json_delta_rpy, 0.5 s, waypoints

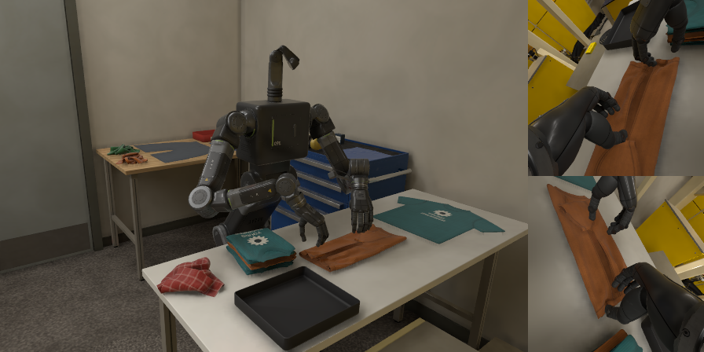R 404 -139 867, -4 -3 -100, 78 63 -5, 37, tips 15 21 124, 21 73 125, 4 73 125, -13 73 122, -28 75 109. L 443 40 887, -4 4 -100, -77 64 6, 39, tips 15 -20 124, 21 -74 125, 4 -74 125, -13 -75 122, -28 -76 109. Base. Camera 1323 -1035 1482, -77 57 -29, 59 81 2

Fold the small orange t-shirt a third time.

{"right": {"position": {"x": -5.0, "y": -7.6, "z": -4.6}, "rotation": {"roll": 1.5, "pitch": -1.4, "yaw": 33.4}, "grip": 0.39, "thumb": {"thumb_x": 0.2, "thumb_y": -0.3, "thumb_z": 0.0}, "index": {"index_x": 0.0, "index_y": -0.1, "index_z": 0.0}, "middle": {"middle_x": 0.0, "middle_y": -0.1, "middle_z": 0.0}, "ring": {"ring_x": 0.0, "ring_y": -0.2, "ring_z": 0.0}, "little": {"little_x": 0.1, "little_y": 0.2, "little_z": 0.0}}, "left": {"position": {"x": 60.5, "y": -138.4, "z": -11.9}, "rotation": {"roll": -2.2, "pitch": -1.8, "yaw": -34.1}, "thumb": {"thumb_x": 0.1, "thumb_y": -0.6, "thumb_z": 0.0}, "index": {"index_x": -0.1, "index_y": 0.8, "index_z": 0.0}, "ring": {"ring_x": 0.0, "ring_y": -0.1, "ring_z": 0.0}, "little": {"little_x": 0.1, "little_y": -0.2, "little_z": 0.0}}, "base": {"forward": 0.1, "left": 0.0, "turn_left": 0.0}}
